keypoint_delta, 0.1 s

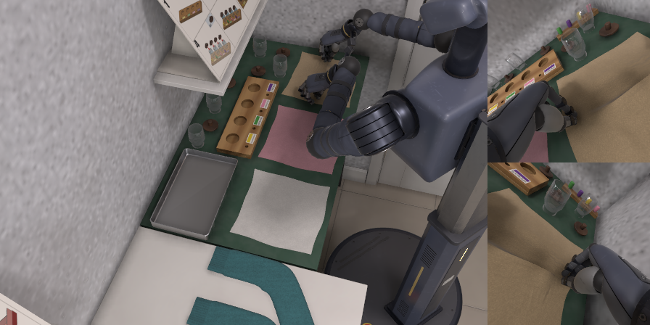R 260 1357 1548, -1 100 1, -95 -2 32, 0, tips 15 44 125, 21 56 125, 4 52 126, -12 47 122, -28 49 109. L 197 1356 1352, 3 99 11, 95 1 -32, 10, tips 14 -39 126, 21 -48 125, 4 -81 126, -12 -53 122, -28 -52 109. Base. Camera 1372, -4 79 61, 100 5 0

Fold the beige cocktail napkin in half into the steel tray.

R501501501500499500500500500t501508497i500496498m500495498r500500500l500501500 L500499502534500484466500508t501526499i501467502m500493499r500469501l499471502 B500500500
